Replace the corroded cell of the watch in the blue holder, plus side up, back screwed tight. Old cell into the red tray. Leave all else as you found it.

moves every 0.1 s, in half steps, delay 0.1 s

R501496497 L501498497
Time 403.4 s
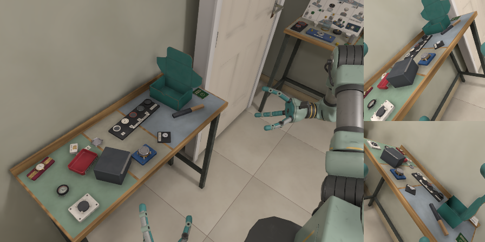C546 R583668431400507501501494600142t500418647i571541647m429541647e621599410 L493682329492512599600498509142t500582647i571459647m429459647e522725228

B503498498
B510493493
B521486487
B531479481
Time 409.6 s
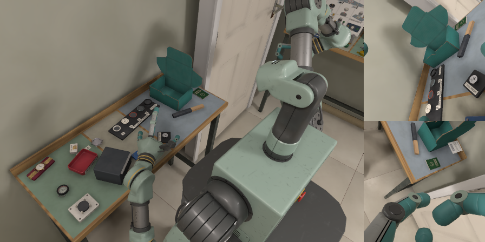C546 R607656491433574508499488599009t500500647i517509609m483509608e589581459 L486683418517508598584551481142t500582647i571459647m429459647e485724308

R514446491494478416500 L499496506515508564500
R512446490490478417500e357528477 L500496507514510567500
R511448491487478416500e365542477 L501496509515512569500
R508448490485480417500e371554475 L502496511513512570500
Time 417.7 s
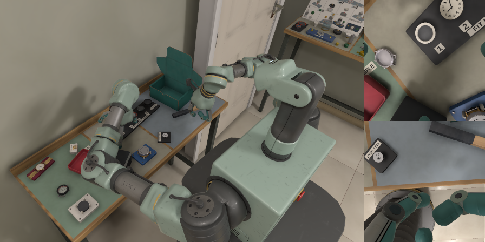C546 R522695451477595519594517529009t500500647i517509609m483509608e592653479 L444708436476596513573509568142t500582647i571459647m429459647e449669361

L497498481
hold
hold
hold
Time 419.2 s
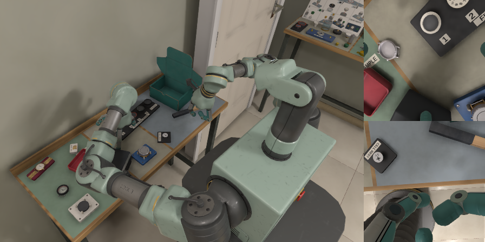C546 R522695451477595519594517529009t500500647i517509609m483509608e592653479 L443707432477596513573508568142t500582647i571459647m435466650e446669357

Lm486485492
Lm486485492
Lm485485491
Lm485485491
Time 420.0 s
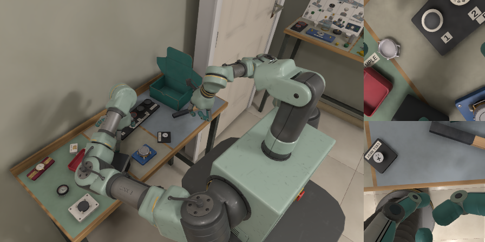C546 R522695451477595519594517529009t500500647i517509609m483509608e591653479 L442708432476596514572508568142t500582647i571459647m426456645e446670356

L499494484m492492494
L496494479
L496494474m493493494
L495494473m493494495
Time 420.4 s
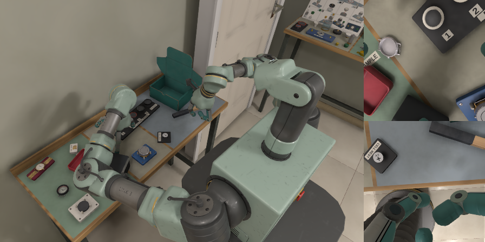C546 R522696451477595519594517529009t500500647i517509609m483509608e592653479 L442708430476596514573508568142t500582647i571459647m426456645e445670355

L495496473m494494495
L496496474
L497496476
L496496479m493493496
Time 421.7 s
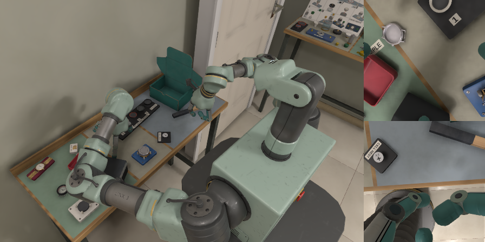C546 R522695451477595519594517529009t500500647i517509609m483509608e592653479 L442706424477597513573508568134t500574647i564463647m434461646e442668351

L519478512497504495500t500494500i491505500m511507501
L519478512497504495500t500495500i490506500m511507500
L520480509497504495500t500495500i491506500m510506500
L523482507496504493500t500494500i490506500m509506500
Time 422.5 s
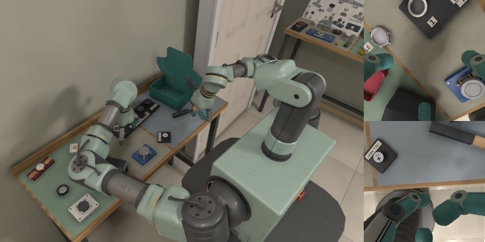C546 R522695451477595519594517529009t500500647i517509609m483509608e592653479 L450701428485599508577506564086t500556647i541476647m458476647e444661357

L527500495497504495500t500491500i490506489m510506489
L529500493496504493500t500491499i495502494m505502494
L528502492t500488493i496502494m504502494
L528504492497502495500t500488490
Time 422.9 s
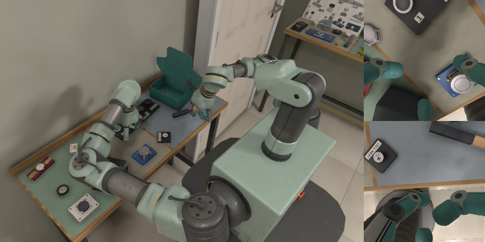C546 R522695451477595519594517529009t500500647i517509609m483509608e592653479 L455702427488599506578505562062t500545646i531482637m469482637e444661358

L527506490497502495500t500490491i500501500m501500500
L527506490497504495500t500491498i491505496m509505496
L527506490497504495500t500503502i500500499m500500499e508514505
L525508491497504495500t500501499
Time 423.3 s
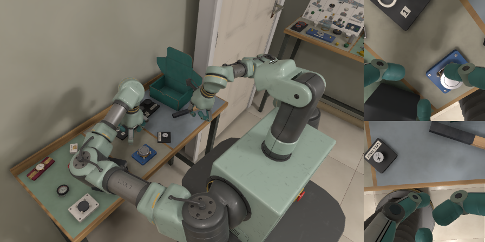C546 R522695451477595519594517529009t500500647i517509609m483509608e592653479 L460703426491600504580504560046t500532638i526485634m474485634e444661358

L527508490497502495500t500501497
L526506488497502495500t500498496
L526506488498502494500t500498497
L524506489498504494500t500499498
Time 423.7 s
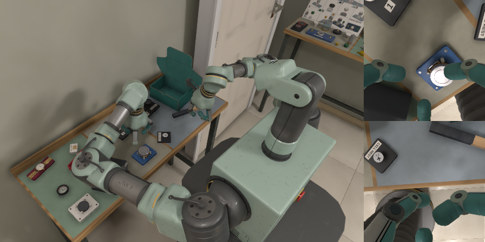C546 R522695451477595519594517529009t500500647i517509609m483509608e592653479 L464705425494600503581503559051t500534636i528484633m471483634e445663358

L524508489497504495500
L525506491497504495500
L527506490497502495500
L524506489497502495500
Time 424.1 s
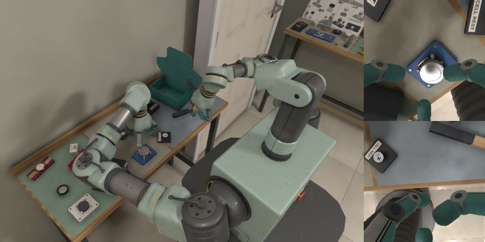C546 R522695451477595519594517529009t500500647i517509609m483509608e592653479 L469707423498600501582501557050t500533634i529483633m471483634e446664359

L516504492
hold
hold
hold
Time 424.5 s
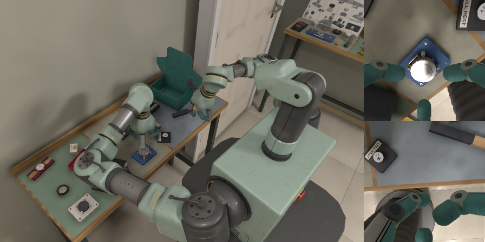C546 R522695451477595519594517529009t500500647i517509609m483509608e592653479 L472708422500600499583501556050t500533634i529483633m471483634e446664359

L500516488502500499500
L499536479
L498552475
L499552479500502500500
L499544487
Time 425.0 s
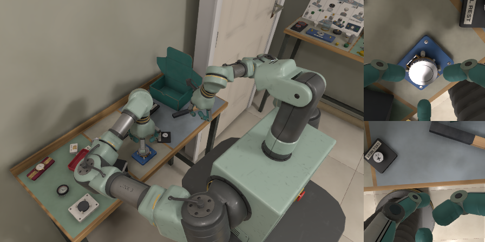C546 R522695451477595519594517529009t500500647i517509609m483509608e592653479 L471714420500600500583500556050t500533634i529483633m471483634e446671355

L500534493
L500518496
L501506497
hold
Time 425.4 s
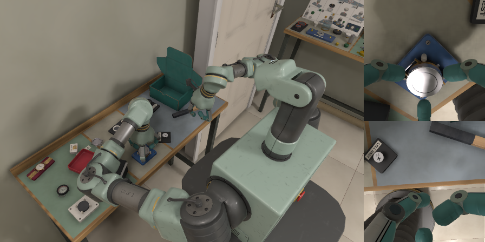C546 R522695451477595519594517529009t500500647i517509609m483509608e592653479 L471720418500600500583500556050t500533634i529483633m471483634e447675354

hold
hold
hold
L500496500
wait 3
L502498499t500496499i496502499m504503499
Li495503499m505503499
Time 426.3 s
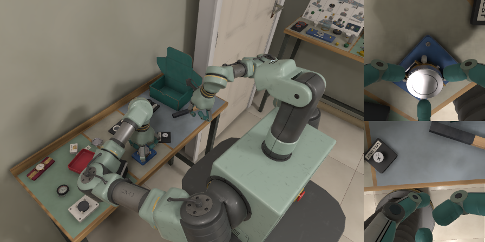C546 R522695451477595519594517529009t500500647i517509609m483509608e592653479 L471720419500600500583500556050t500533634i529483633m471483634e448675354

L502498499502500499500t500496499
L501498497502498499500i495503500m505503500
L501498497502492499500i495503500m501500500
L501498497500482500500t500504501i499500500
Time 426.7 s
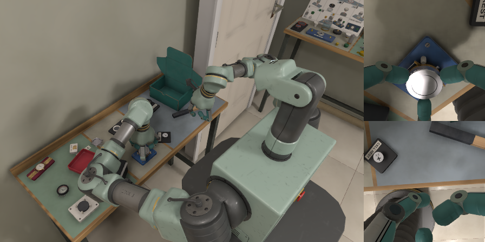C546 R522695451477595519594517529009t500500647i517509609m483509608e592653479 L471720419500600500583500556041t500529633i524486633m475486633e448675354

L501498497500468500500t500497499i492504495m509505495e502500503
L501498497500454500500t500491496i486508490m516509490
L501498497500436500500t500491496i487507492m514509492
L503498498500422500500t500492496i486507492m514510491
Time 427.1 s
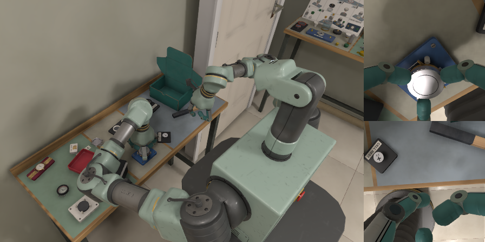C546 R522695451477595519594517529009t500500647i517509609m483509608e592653479 L471720419500600500569499573038t500528632i522488631m477485632e447674354

L503498501500416500500t500491495i483507490m515512489
L502500499500422500500t500489495i480506489m516516488
L502500499500446500500t500488495i477504487m517519486
Li476504487m516520486
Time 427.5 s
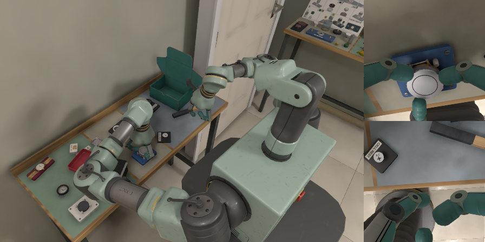C546 R522695451477595519594517529009t500500647i517509609m483509608e592653479 L471720419500600501528499596038t500527632i525492632m480481632e445670354

Li476503486m516521485
Li476503486
hold
L504500500498496501500t500486493i474504483m520522482
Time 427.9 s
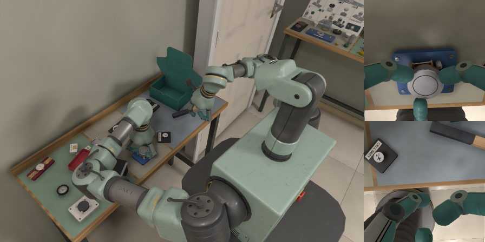C546 R522695451477595519594517529009t500500647i517509609m483509608e592653479 L471720419500600501521499598038t500527632i523491632m478482632e445670354

L504500500498488501500t500485492i473505482m521523480
L506500498500476500500i473505481m522523479
L506500498500470500500i473505481
L506502498500468500500
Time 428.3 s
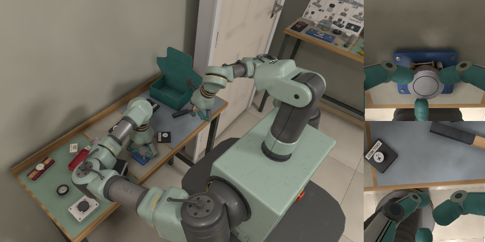C546 R522695451477595519594517529009t500500647i517509609m483509608e592653479 L471720419500600500513500599038t500527632i522491632m477483632e445669354

L506502498500478500500i474504482
hold
hold
hold
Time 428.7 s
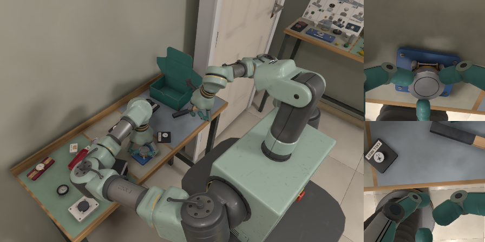C546 R522695451477595519594517529009t500500647i517509609m483509608e592653479 L470720419500600501500499600037t500527632i520489631m475484633e444668354

L509502499498472501500t500488494i480502487m521520483e504504507
L509502499498442501500t500491496i484500491m517518487
L507502500500410500500t500494497i487499493m514516489
L507502500500390500500t500495498i490499495m513514491
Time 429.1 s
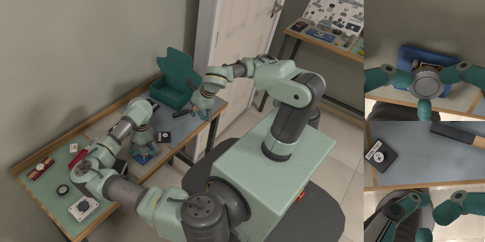C546 R522695451477595519594517529009t500500647i517509609m483509608e592653479 L470720419499600500485500599037t500527632i519487631m474485633e444667354

L507502500500378500500t500497499i492500496m511512492
R502498499 L506502501500372500500t500498500i493503497m511509494
L504502502500372500500i494503497m510508494e498476508
L501502502500372500500t500499500i494503497m510507495
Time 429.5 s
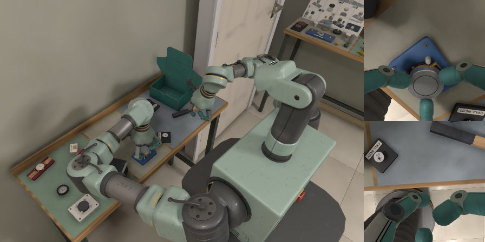C546 R522695451477595519594517529009t500500647i517509609m483509608e592653479 L471720419499600500418499557038t500528632i520485631m474488632e442660355

L501502502500372500500i494502497m509507495
L498502501500372500500i494502497m509506495
L498502501500372500500
L497502499500372500500i494502498e500478507
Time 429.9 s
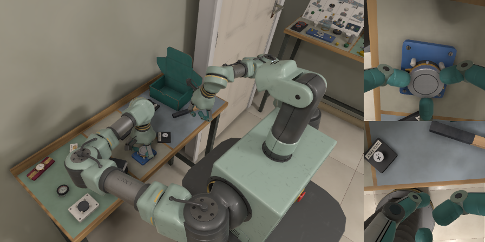C546 R522695451477595519594517529009t500500647i517509609m483509608e592653479 L472720419499600500402499481038t500528632i521485631m476489632e442655356

L499502498500372500500m508504495
L499502498500372500500i494502498
L498502497500372500500i494503498
L500502496500372500500
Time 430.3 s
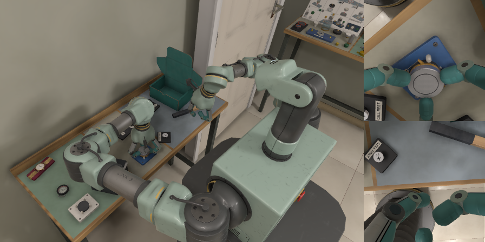C546 R522695451477595519594517529009t500500647i517509609m483509608e592653479 L472720419500600499444499417038t500529632i521486631m476489632e441649357

L500502496500372500500t500499500m508503496
L500502496500372500500
L500502496500372500500
L501502494500372500500e501480502
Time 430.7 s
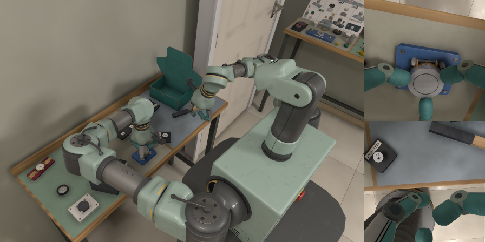C546 R522695451477595519594517529009t500500647i517509609m483509608e592653479 L471720420500600499521499402038t500529632i521486631m476488632e441643358

L501502494500372500500
L501502494500372500500i495503498m508502496
L501502494500372500500
L502502496500372500500m508502496
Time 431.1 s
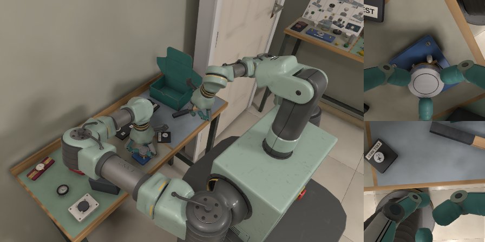C546 R522695451477595519594517529009t500500647i517509609m483509608e592652479 L471720419501600500579499438038t500529632i522487632m476488632e442640359

L502502496500372500500
L502502496500380500500
L503502498498418501500
L503502498498460501500
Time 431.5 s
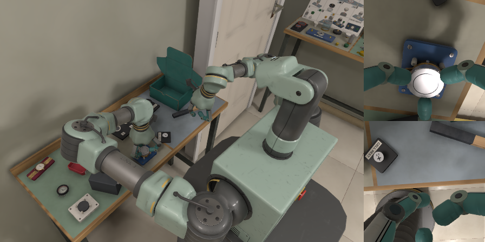C546 R522695451477595519594517529009t500500647i517509609m483509608e592652479 L471720419501600501598499520038t500529632i522487631m477487631e443632360

hold
hold
hold
Lt500499500i497501499m504502498
L503500498500508500500t500499500i499500500m501500500
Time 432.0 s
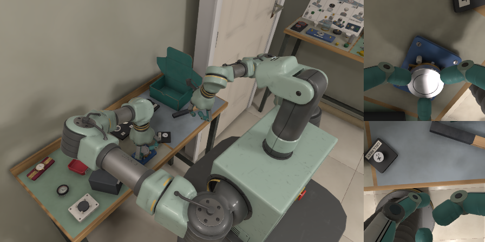C546 R522695451477595519594517529009t500500647i517509609m483509608e592652479 L471720419500600500595500530038t500529632i522487631m477487632e443632361

L503500498500528500500t500502500i501499500m499499500
L503502498500554500500t500503500i503499500m497499500
L501502497500586500500
L501500497500610500500m498499500
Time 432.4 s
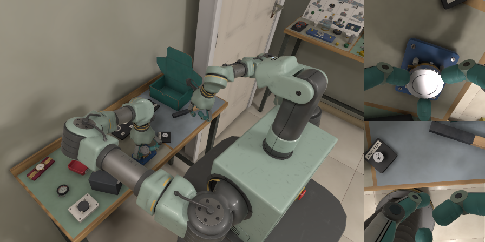C546 R522695451477595519594517529009t500500647i517509609m483509608e592652479 L471720419500600500600500502043t500531632i524486631m475486632e443634361

L501498497500622500500
L501496497500624500500
L501496497500624500500i501499500
L501496497500626500500i501499501m499499501
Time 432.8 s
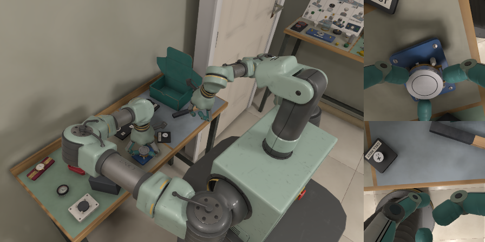C546 R522695451477595519594517529009t500500647i517509609m483509608e592652479 L471720419500600500574500432044t500532632i525486631m474485632e442639359

L501498497500626500500
L501498497500624500500i501499501
L501498497500624500500t500499501e499542491
L501498497500624500500
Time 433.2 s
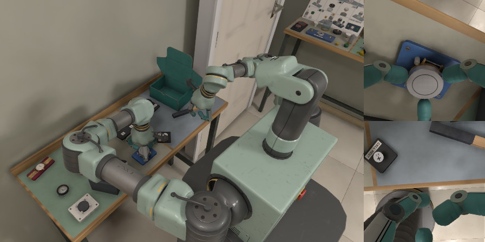C546 R522695451477595519594517529009t500500647i517509609m483509608e592652479 L471720419500600500504500400046t500532632i526485632m473484632e441645358

L501498497500626500500
L501498497500624500500
L501496497500624500500
L501498497500624500500
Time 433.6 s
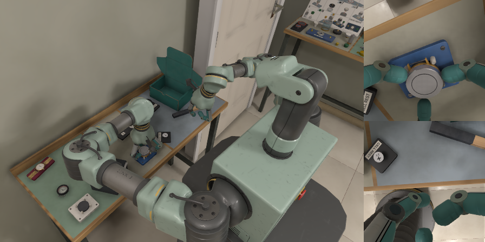C546 R522695451477595519594517529009t500500647i517509609m483509608e592652479 L471720419500600499433500426045t500531633i526485632m473484632e441651356

L501498497500626500500
L501498497500626500500
L501496497500624500500
L501498497500624500500e507536496
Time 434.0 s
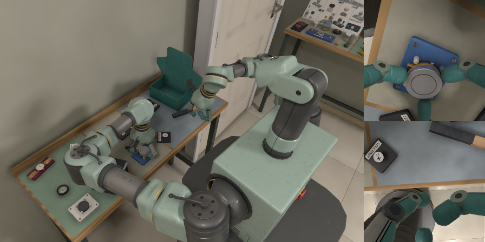C546 R522695451477595519594517529009t500500647i517509609m483509608e592652479 L471720419500600499400500495046t500531633i526485632m473484632e442655356

L501498497500624500500i501500500
L501498497500626500500
L501496497502626499500
L501496497502624499500
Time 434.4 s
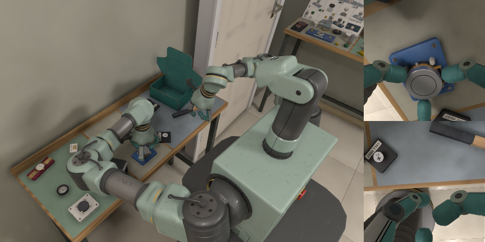C546 R522695451477595519594517529009t500500647i517509609m483509608e592652479 L471720419500600500426500567046t500531633i527485632m473484632e443661355

L501498497500624500500
L501498497501624502500e512536500
L502498499500626500500
L501498497500624500500
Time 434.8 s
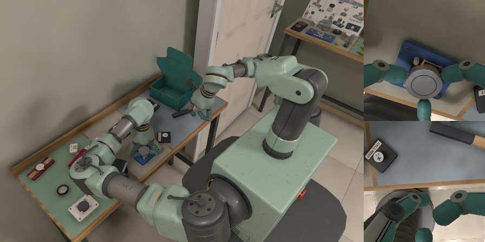C546 R522696451477595519594517529009t500500647i517509609m483509608e592653479 L471720419500600500494500600046t500531633i527485632m473484632e445667354

L501496497500624500500
L501498497500618500500
L501498497502582499500
L501498497502540499500
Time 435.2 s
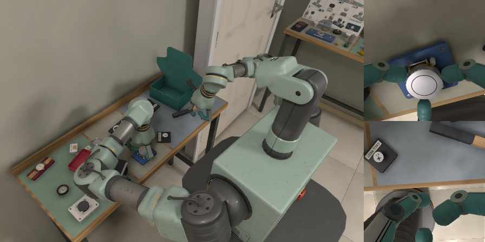C546 R522695451477595519594517529009t500500647i517509609m483509608e592653479 L471720419500600500561500580046t500531633i527485632m473484632e446671354

hold
hold
hold
L501496497498500501500t500497500i496502500m504503500
L500494496
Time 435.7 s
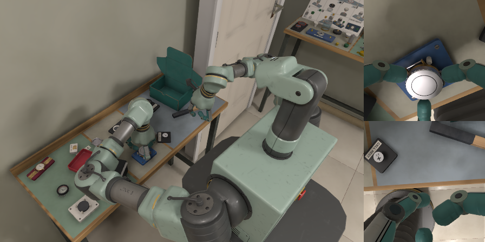C546 R522695451477595519594517529009t500500647i517509609m483509608e592653479 L471720419500600501564499577046t500531633i527485632m473484632e446671354

L501494497498498501500t500496500i496502500
L501496497500494500500t500494500i496502500m500499500
L501498497500478500500t500498499i498501499m502501499e504504502
L501498497500458500500t500497498i496502498m505503498
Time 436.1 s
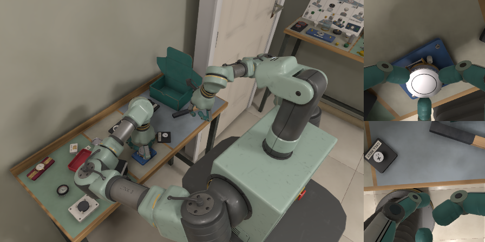C546 R522695451477595519594517529009t500500647i517509609m483509608e592652479 L471720419500600500561500579039t500526633i524486633m475486633e446670354

L501498497500424500500i495503497m506504497
L501498497500398500500
L501500497500380500500i495501498
L501500497500376500500
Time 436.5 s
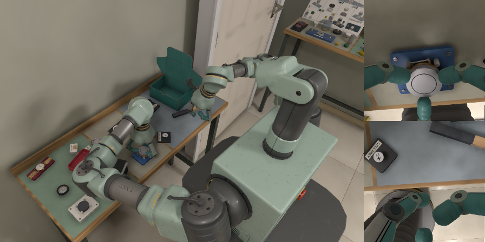C546 R522695451477595519594517529009t500500647i517509609m483509608e592652479 L471720419500600499509501600038t500527632i524487632m477487632e445666354

L501498497500374500500e494476506
L501498497500374500500
L501498497500372500500
L501498497500372500500
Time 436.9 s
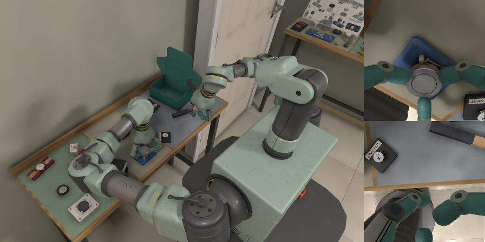C546 R522695451477595519594517529009t500500647i517509609m483509608e592652479 L471720419500600500436501576038t500527632i524487632m477487632e443661355

L501498497500374500500
L501498497500374500500e497476507
L501498497500374500500
L501498497500374500500
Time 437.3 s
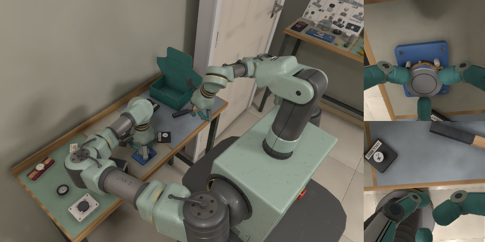C546 R522695451477595519594517529009t500500647i517509609m483509608e592652479 L471720419500600500400500508038t500527632i524487632m477487632e442656355

L501500497500374500500
L501498497500374500500
L501498497500372500500e500478507
L501500497500372500500
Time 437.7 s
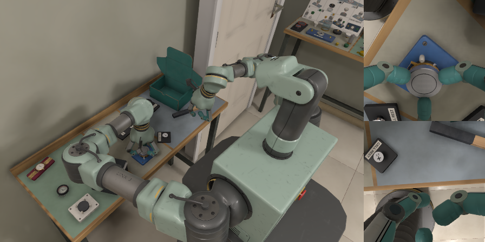C546 R522695451477595519594517529009t500500647i517509609m483509608e592652479 L471720419500600500424500435038t500527632i524487632m477487632e441650356

L501500497500374500500
L501498497500374500500
L499498498500374500500
L499500498500374500500
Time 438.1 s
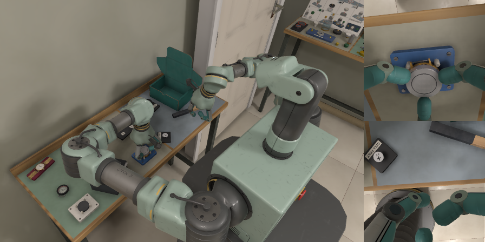C546 R522695451477595519594517529009t500500647i517509609m483509608e592652479 L471720419500600500493500400038t500527632i524487632m477487632e441645357

L499498498500374500500
L501500497500374500500
L501500497500372500500e506476513
L501498497500372500500
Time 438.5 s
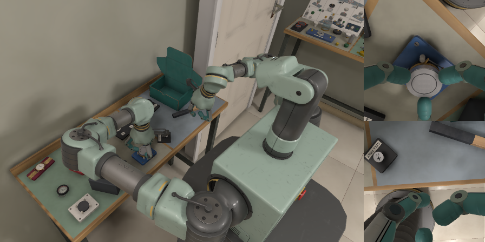C546 R522695451477595519594517529009t500500647i517509609m483509608e592653479 L471720419500600500566500425038t500527632i524487632m477487632e442639359

L501498497500374500500
L501498497500374500500
L501498497500374500500e509478514
L501498497500380500500i495500499m504503499
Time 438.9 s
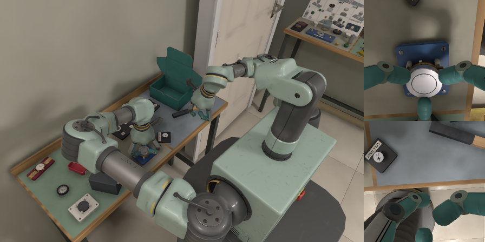C546 R522695451477595519594517529009t500500647i517509609m483509608e592653479 L471720419500600500600500494038t500527632i524487632m477487632e443633361

L499500498500418500500
L501500497501460502500i494500498m504503498
hold
L501500497500498500500t500496498i493501497m506503497
